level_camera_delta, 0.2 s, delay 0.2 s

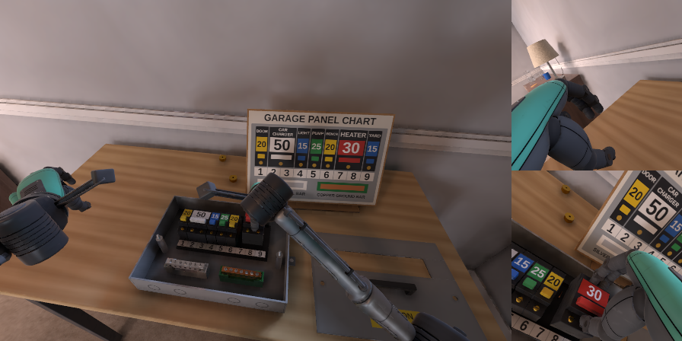R 4 447 331, -7 100 2, 14 -1 99, 38, tips 15 19 124, 23 72 125, 6 72 125, -10 43 56, -22 42 51. L -384 358 322, -20 84 50, 70 48 -53, 48, tips 15 -15 124, 24 -78 125, 6 -78 125, -10 -40 66, -21 -39 60. Base. Camera 554, 0 67 75, 100 0 0

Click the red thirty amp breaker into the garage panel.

R484508503500502497485t503530492i499485496m500486495r500500500l501500500 L500500500500500500499t500500500i500501500m500500500r500500500l500500499 B500500500
